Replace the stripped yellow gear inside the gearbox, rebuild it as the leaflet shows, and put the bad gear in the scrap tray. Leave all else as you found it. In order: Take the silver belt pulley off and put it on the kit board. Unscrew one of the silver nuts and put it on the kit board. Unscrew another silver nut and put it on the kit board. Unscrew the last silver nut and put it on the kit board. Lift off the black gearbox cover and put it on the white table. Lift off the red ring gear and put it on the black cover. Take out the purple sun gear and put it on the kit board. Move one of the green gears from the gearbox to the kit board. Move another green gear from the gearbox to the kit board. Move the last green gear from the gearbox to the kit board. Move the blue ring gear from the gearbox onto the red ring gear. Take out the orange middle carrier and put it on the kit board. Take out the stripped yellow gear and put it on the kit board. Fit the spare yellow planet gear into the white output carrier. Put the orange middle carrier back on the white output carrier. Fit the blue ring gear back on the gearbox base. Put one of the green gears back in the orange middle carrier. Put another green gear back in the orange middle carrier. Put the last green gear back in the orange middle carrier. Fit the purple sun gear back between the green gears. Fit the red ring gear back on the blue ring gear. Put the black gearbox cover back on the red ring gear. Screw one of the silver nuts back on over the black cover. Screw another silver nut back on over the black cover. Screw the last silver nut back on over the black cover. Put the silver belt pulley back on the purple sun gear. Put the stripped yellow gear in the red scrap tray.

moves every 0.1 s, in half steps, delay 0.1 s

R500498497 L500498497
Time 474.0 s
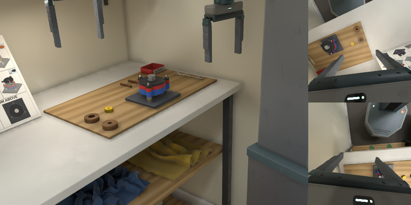C524 R553590536500600500418500443128e629540504 L440564512500600500418500442128e405501435

L529498508500488500500
L574500524500470500500
L613502540500452500500
L632502547500446500500
L623502542500450500500
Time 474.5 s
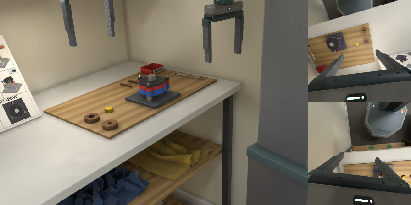C524 R552590536500600500418500443128e629540504 L452564516500600500430500429128e410504441

L602502534501458501500
L566500521501472501500
hold
L511498500501494499500
hold
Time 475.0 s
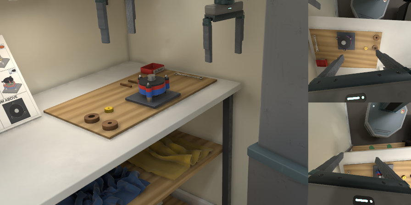C524 R553590536500600500418500443128e629540504 L469564522499600500449499414128e423509452

L500498497
hold
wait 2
L499496496
hold
hold
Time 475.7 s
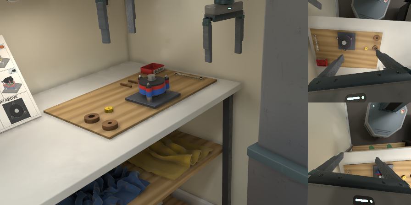C524 R553590536500600500418500443128e629540504 L469564522500600500449500414128e423509452

L499498496
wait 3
B500500498
B502500488
B504500470
B506500453
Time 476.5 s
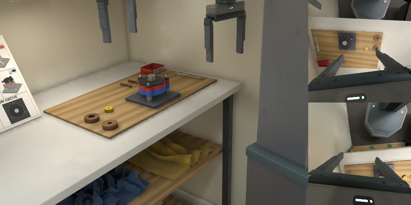C524 R555590536500600500417500444128e630540504 L471564524500600500447500415128e424509453

B507500445
B508499446
B506499457
B503500476
hold
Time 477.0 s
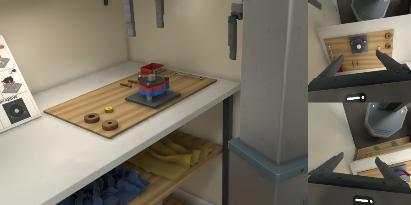C524 R576590537500600499409500459128e644540491 L491564539500600500434500425128e432509477

hold
hold
hold
hold
L501498499
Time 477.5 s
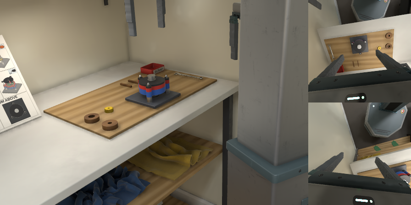C524 R576590536500600500409500459128e645540490 L491564538500600500434500425128e433509478

hold
hold
hold
hold
hold
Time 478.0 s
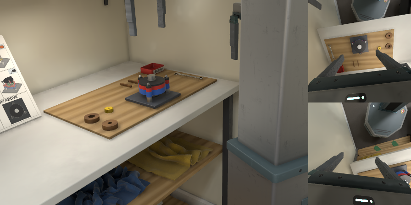C524 R576590536500600500409500459128e645540490 L491564538500600500434500425128e433509478

hold
R500502497 L500502497
R500514497e497516503 L499514496e501516501
R499530496e497534503 L499530496e501532501
R499548499e497550503 L497548497e501550501
R499560499e497556500 L499562499e501558499
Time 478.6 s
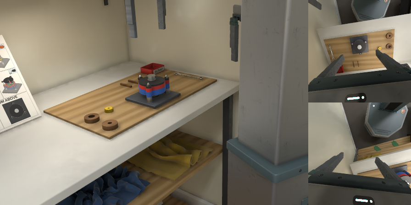C524 R576592536500600500409500459128e645542490 L491567538500600500434500425128e433512478

R499562499e497556500 L499564499e501558499
R500558497e497556500 L500558497e503556500
R500552497e497554503 L500550497e501552501
R500552497e497554503 L500552497e501554501
R499550499e497554503 L500550497e501554501
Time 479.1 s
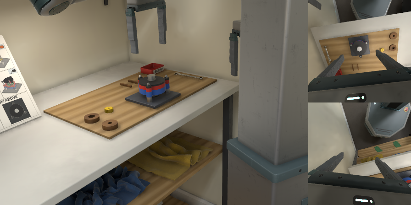C524 R576605536500600500409500459128e645553489 L491579538500600500434500425128e433523477

R499552499e497554503 L499552499e501554501
R499550499e497554503 L499550499e501552501
R500550497e497554503 L497550497e501552501
R500546497e497554503 L499546496e500550503
R500536497e498550507 L499536496e498544504
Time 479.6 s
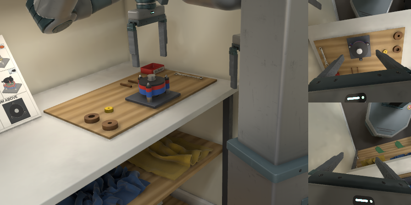C524 R576616536500600500409500459128e645565489 L491591538500600500434500425128e433535477

L500520497e498528504
R499506499
hold
hold
hold
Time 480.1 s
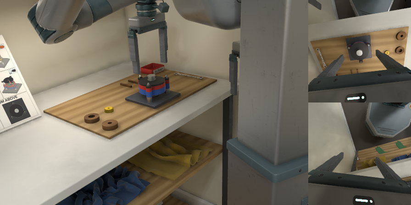C524 R576621536500600500409500460128e645571490 L491595538500600500434500425128e432540478

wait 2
Le493482507
Le482462513
Le475442520
Le474436521
Le478438520
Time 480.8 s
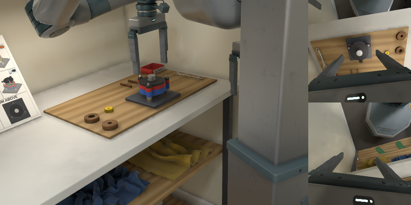C524 R576621536500600500409500459128e645571490 L491595538500600500434500425128e430536480

hold
hold
hold
hold
L497520500500500500460
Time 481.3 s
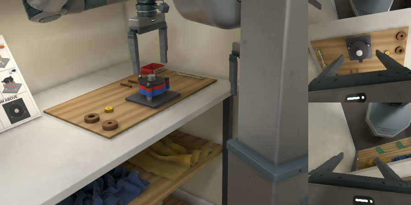C524 R576621536500600500409500459128e645571490 L491595538500600500434500425128e427528482

L499536501500500500460
L499538501500500500460
L500526500500500500460
L499524499500500500460
L500530497501500499460
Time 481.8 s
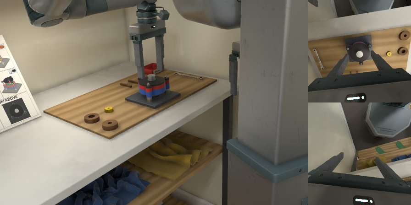C524 R576621536500600500409500459128e645571490 L491601539500600500434500425088e428530481

L499526499
hold
L497504497500500500469
hold
L499498496500500500470
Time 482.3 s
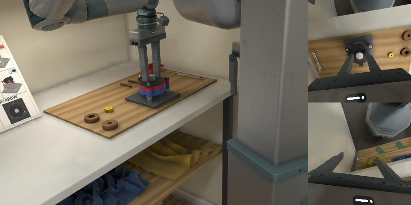C524 R576621536500600500409500459128e645571490 L491605539500600500434500425040e429533480

hold
hold
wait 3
L499492499
L499482499e498486507
L499462499
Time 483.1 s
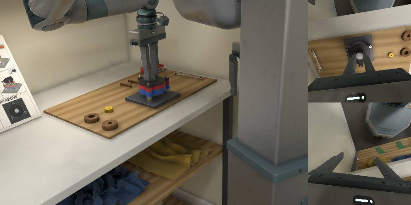C524 R576621536500600500409500459128e645571490 L491605539500600500434500425026e429533480

L498446491
L489456458
L477480421
L464500381
L456512364e423516422
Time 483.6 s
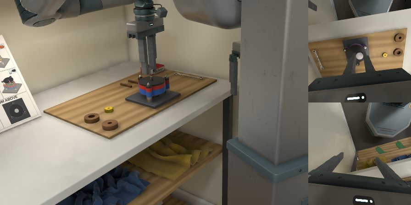C524 R576621536500600500409500459128e645571490 L489598532500600501434501425026e424530479

L460528374
L469552398
L483584437
L493606469
L498608489
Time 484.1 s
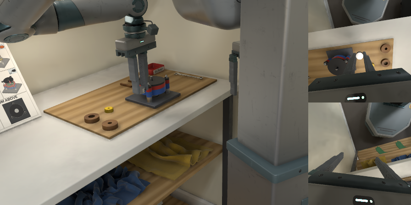C524 R576621536500600500409500460128e645571490 L482608510501600500434500425026e412535463

L499592496
L500558497
hold
hold
hold
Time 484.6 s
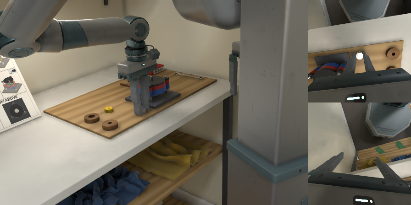C524 R576621536500600500409500459128e645571490 L482623510500600500434500425026e414544459

L499498499
hold
L499498499500500500514
hold
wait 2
L500474497e495484510
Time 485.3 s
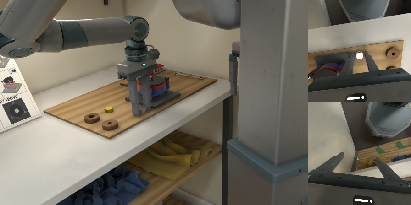C524 R576621536500600500409500459128e645571490 L482623510500600500434500425040e414544459

L500432497e485464516
L499400499
L499394499
L500418497
L500452497
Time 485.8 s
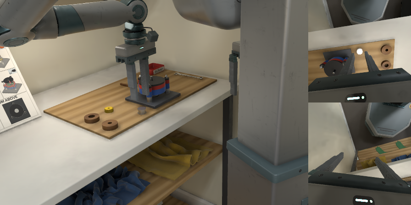C524 R576621536500600500409500459128e645571490 L482608510500600500434500425040e412537462

hold
hold
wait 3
L501500499
hold
hold
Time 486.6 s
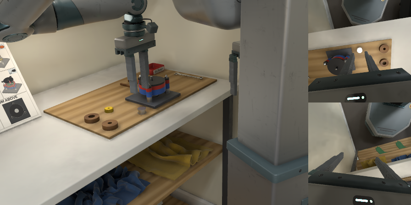C524 R576621536500600500409500459128e645571490 L482604510500600500434500425040e411535463

hold
B499500501
B496498507
B491495516
B490494519
B493496511
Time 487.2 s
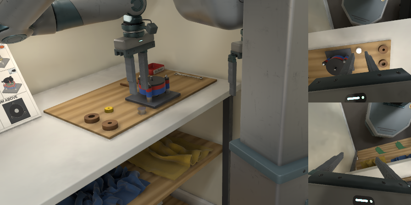C524 R574621536500600500409500458128e645571491 L481605508500600500435500424040e411535459

hold
hold
hold
hold
hold
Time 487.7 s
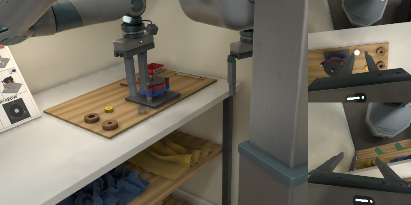C524 R574621535500600500410500456128e645571492 L481605505500600500437500423040e412535455

hold
hold
hold
L500498500500508500477
L503496506500544500500
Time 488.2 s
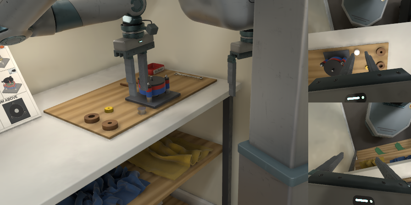C524 R574621535500600500410500456128e645571491 L481604505500600500437500423040e412535455

L505492512500584500500
L506490519500616500500
L508488520500630500500e501448537
L508490520500634500500e503446538
L508488520500634500500
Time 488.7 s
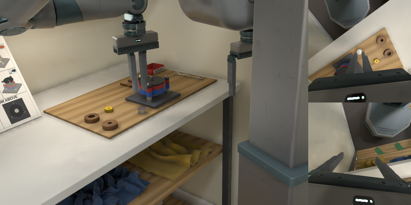C524 R574621535500600500410500456128e645571491 L482603508500600499405500469017e412529460

L508490520500634500500
L506488522500634500500
L508490520500634500500
L508488520500634500500e510454532
L508492520500632500500e511456530
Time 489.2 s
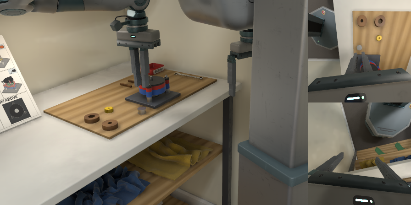C524 R574621535500600500410500456128e645571491 L484601513500600499422500562017e414519467

L506492522501632499500e513458529
L508496520500634500500
L508498520500634500500
L508498520500634500500
L508498520501634499500
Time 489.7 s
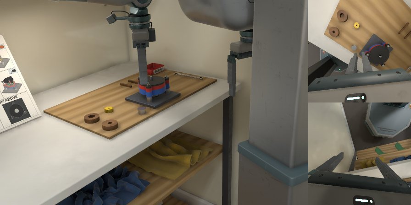C524 R574621535500600500410500456128e645571492 L485601517499600499507501600017e417511473

L508498520500634500500
L508498520500634500500e517470522
L508496520500634500500e517468522
L506498522501632499500e520472522
L506506519501628499500
